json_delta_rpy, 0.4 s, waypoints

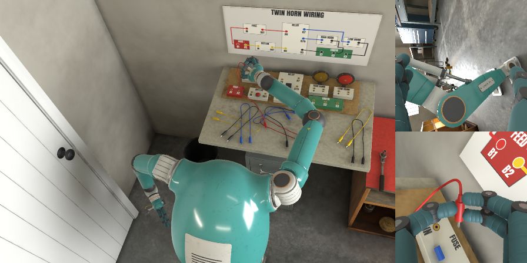R 771 75 970, 71 63 -31, 67 -46 59, 5, tips 0 -13 130, 12 9 132, -12 9 131. L 24 370 455, -68 -63 -38, 25 29 -93, 126, tips 0 75 145, 12 -74 147, -12 -74 147. Base. Camera -509 -291 2340, 50 29 -82, 29 -94 -16

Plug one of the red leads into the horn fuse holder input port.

{"right": {"position": {"x": 11.6, "y": 9.8, "z": -28.0}, "rotation": {"roll": 19.0, "pitch": 19.5, "yaw": -4.5}, "grip": 0.00, "thumb": {"thumb_x": 0.0, "thumb_y": 6.3, "thumb_z": -3.3}, "index": {"index_x": 0.0, "index_y": -6.9, "index_z": -3.9}, "middle": {"middle_x": 0.0, "middle_y": -5.1, "middle_z": -3.1}}, "left": {"position": {"x": 1.1, "y": -0.2, "z": 0.1}, "rotation": {"roll": -0.5, "pitch": 0.0, "yaw": -0.4}}, "base": {"forward": 0.2, "left": 0.4, "turn_left": 0.0}}
